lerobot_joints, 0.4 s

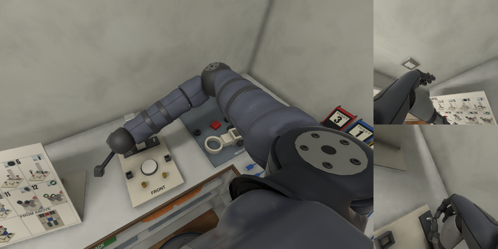R joints 76 29 -106 105 30 -73 72, 532 -92 66, 7 -27 -96, 96 29 -1, 3, tips 18 33 107, 18 58 108, 6 44 65, -10 42 57, -22 41 52. L joints 103 47 -70 104 75 -96 54, 550 200 443, 0 0 -100, -100 0 0, 96, tips 15 12 123, 21 -106 124, 4 -106 125, -13 -107 122, -28 -104 102. Torso joints 738. Base. Head -40 50. Camera 109 -50 644, 49 -41 -77, -64 -76 0
{"right_j1.pos": 75.8, "right_j2.pos": 29.3, "right_j3.pos": -105.7, "right_j4.pos": 105.5, "right_j5.pos": 29.6, "right_j6.pos": -73.0, "right_j7.pos": 71.8, "right_grip.pos": 3, "right_thumb_x.pos": 18.2, "right_thumb_y.pos": 33.0, "right_thumb_z.pos": 106.8, "right_index_x.pos": 18.4, "right_index_y.pos": 57.8, "right_index_z.pos": 108.5, "right_middle_x.pos": 6.1, "right_middle_y.pos": 44.0, "right_middle_z.pos": 65.3, "right_ring_x.pos": -10.0, "right_ring_y.pos": 42.5, "right_ring_z.pos": 57.5, "right_little_x.pos": -21.9, "right_little_y.pos": 41.1, "right_little_z.pos": 52.4, "left_j1.pos": 103.0, "left_j2.pos": 46.8, "left_j3.pos": -70.2, "left_j4.pos": 104.0, "left_j5.pos": 74.7, "left_j6.pos": -95.7, "left_j7.pos": 53.7, "left_grip.pos": 100, "left_thumb_x.pos": 15.1, "left_thumb_y.pos": 12.0, "left_thumb_z.pos": 123.1, "left_index_x.pos": 21.1, "left_index_y.pos": -105.7, "left_index_z.pos": 124.2, "left_middle_x.pos": 4.0, "left_middle_y.pos": -106.2, "left_middle_z.pos": 125.3, "left_ring_x.pos": -12.5, "left_ring_y.pos": -106.9, "left_ring_z.pos": 121.6, "left_little_x.pos": -28.1, "left_little_y.pos": -104.4, "left_little_z.pos": 102.2, "t1.pos": 737.9, "forward.pos": 0.0, "left.pos": 0.0, "turn_left.pos": 0.0, "pan.pos": -40.1, "tilt.pos": 50.4}

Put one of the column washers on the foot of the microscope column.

{"right_j1.pos": 74.3, "right_j2.pos": 28.9, "right_j3.pos": -106.0, "right_j4.pos": 100.9, "right_j5.pos": 28.4, "right_j6.pos": -69.0, "right_j7.pos": 70.6, "right_grip.pos": 1, "right_thumb_x.pos": 18.1, "right_thumb_y.pos": 36.0, "right_thumb_z.pos": 104.7, "right_index_x.pos": 19.3, "right_index_y.pos": 52.9, "right_index_z.pos": 106.3, "right_middle_x.pos": 6.0, "right_middle_y.pos": 44.1, "right_middle_z.pos": 66.2, "right_ring_x.pos": -10.1, "right_ring_y.pos": 42.6, "right_ring_z.pos": 57.3, "right_little_x.pos": -21.3, "right_little_y.pos": 41.3, "right_little_z.pos": 53.2, "left_j1.pos": 103.0, "left_j2.pos": 46.8, "left_j3.pos": -70.2, "left_j4.pos": 104.1, "left_j5.pos": 74.7, "left_j6.pos": -95.7, "left_j7.pos": 53.7, "left_grip.pos": 100, "left_thumb_x.pos": 15.1, "left_thumb_y.pos": 12.0, "left_thumb_z.pos": 123.1, "left_index_x.pos": 21.1, "left_index_y.pos": -105.7, "left_index_z.pos": 124.2, "left_middle_x.pos": 4.0, "left_middle_y.pos": -106.2, "left_middle_z.pos": 125.3, "left_ring_x.pos": -12.5, "left_ring_y.pos": -106.9, "left_ring_z.pos": 121.6, "left_little_x.pos": -28.1, "left_little_y.pos": -104.4, "left_little_z.pos": 102.2, "t1.pos": 738.1, "forward.pos": 0.1, "left.pos": 0.0, "turn_left.pos": 0.0, "pan.pos": -40.1, "tilt.pos": 50.2}
